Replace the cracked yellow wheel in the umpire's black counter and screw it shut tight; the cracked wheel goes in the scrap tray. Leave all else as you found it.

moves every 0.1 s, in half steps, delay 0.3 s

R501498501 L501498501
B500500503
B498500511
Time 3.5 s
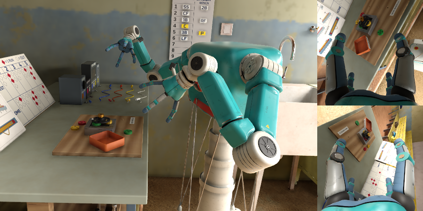C516 R454536591484552416407464495126t500427623i572500623m500572623r428500623e499568654 L500561470436568536541491591126t500573623i573500623m500427623r427500623e569577414

B496500523
R504496498 L504496498 B495500535
R503496497 B493501545
L500498497 B491502554
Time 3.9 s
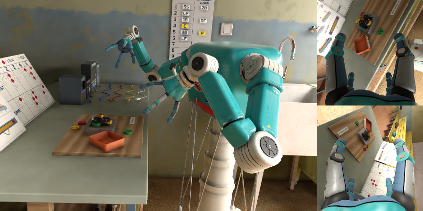C516 R453536588487552415407464493126t500427623i572500623m500572623r428500623e497568653 L502562468435568534538491592126t500573623i573500623m500427623r427500623e573577415

B490503564
B490505571
R500498497 B488506580
L501498499e507494496 B487508587
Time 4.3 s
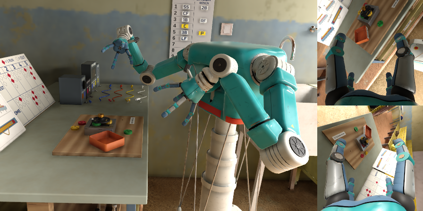C516 R452536573498552414409464480126t500427623i572500623m500572623r428500623e486568642 L517561460431568524525491596126t500573623i573500623m500427623r427500623e595577417

B488509593
B489511599
R498500496 L500500497 B489512601
R500498500 B490514597
